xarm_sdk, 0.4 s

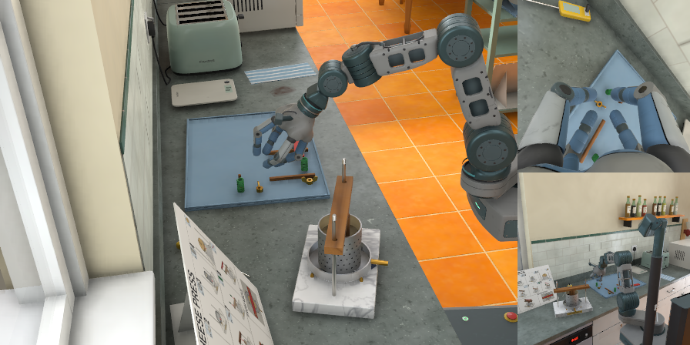R 700 53 1056, 61 -4 -79, 2 -100 7, 37, tips 0 -28 158, 29 0 157, 0 28 158, -29 0 157. Base. Camera 664 1515 1927, 4 -85 -53, -100 -1 -6
arm.set_servo_cartesian([700.1, 53.0, 1055.8, 174.8, -37.7, 4.6])
arm.set_gripper_position(195)
arm.move_thumb(0.0, -28.0, 157.5)
arm.move_index(28.6, 0.0, 157.5)
arm.move_middle(0.0, 27.8, 157.6)
arm.move_ring(-28.6, 0.0, 157.4)
base.move(0.0, 0.0, 0.0)

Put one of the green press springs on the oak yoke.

arm.set_servo_cartesian([741.5, 9.1, 994.5, 179.5, -42.3, -9.6])
arm.set_gripper_position(198)
arm.move_thumb(0.0, -28.2, 157.6)
arm.move_index(28.8, 0.0, 157.9)
arm.move_middle(0.0, 28.2, 157.7)
arm.move_ring(-28.8, 0.0, 157.9)
